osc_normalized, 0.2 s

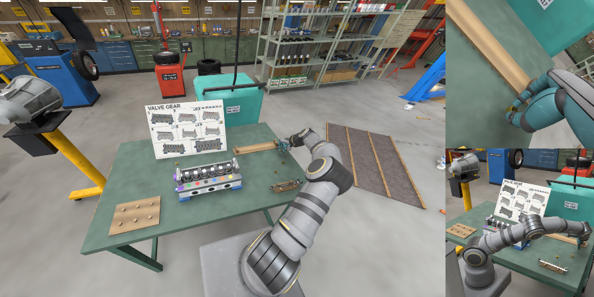R 536 -347 32, 0 1 -100, 100 6 0, 2, tips 13 28 104, 14 48 105, 5 37 55. Base. Camera 19 137 652, 69 -18 -70, -24 -97 0

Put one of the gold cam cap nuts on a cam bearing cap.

[-0.053, 0.211, 0.196, -0.002, -0.003, 0.108, 0.99, 0.000, 0.000, 0.000, 0.000, 0.000, 0.000, 0.000, 0.000, 0.000, 0.000, 0.000, 0.000]
